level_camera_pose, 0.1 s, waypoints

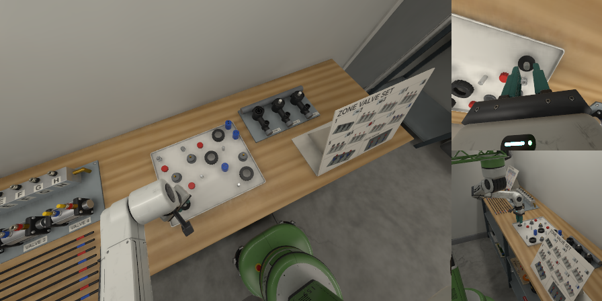R -156 571 24, 0 100 0, -63 0 -78, 28. Base. Head -28 68. Camera 630, 0 93 37, 100 0 0
R461643256500600500437500422028 B500500500 E500500

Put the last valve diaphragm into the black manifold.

R461649256500600500436500423028 E500499
